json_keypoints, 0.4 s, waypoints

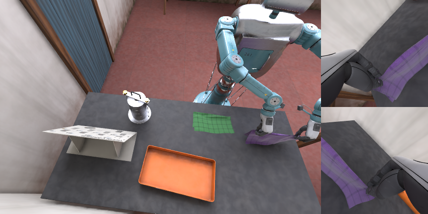R 609 28 142, 0 0 -100, 100 4 0, 0, tips 14 34 125, 20 47 125, 5 46 125. L 610 251 143, 0 0 -100, -100 5 0, 0, tips 15 -36 125, 22 -49 125, 4 -46 125. Base. Camera 1011 -524 965, -51 -6 -86, -14 99 2
{"right": {"points": [609.8, 27.8, 262.3, 599.3, 27.5, 142.4, 619.3, 28.4, 142.3], "thumb": [14.3, 34.3, 124.9], "index": [20.3, 47.4, 124.6], "middle": [4.6, 46.3, 124.7]}, "left": {"points": [610.8, 251.0, 262.6, 600.4, 251.7, 142.6, 620.4, 250.6, 142.6], "thumb": [15.3, -36.5, 124.8], "index": [22.0, -49.1, 125.1], "middle": [4.0, -46.3, 125.3]}, "base": [0.0, 0.0, 0.000]}

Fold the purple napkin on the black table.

{"right": {"points": [603.8, 27.5, 250.9, 593.5, 27.1, 130.9, 613.5, 28.0, 130.9], "thumb": [16.4, 48.4, 120.6], "index": [19.8, 40.5, 122.1], "middle": [4.3, 43.5, 123.5]}, "left": {"points": [604.1, 251.2, 251.3, 593.9, 252.0, 131.3, 613.9, 251.0, 131.3], "thumb": [15.8, -50.0, 120.4], "index": [20.4, -41.0, 121.9], "middle": [4.4, -43.2, 123.5]}}
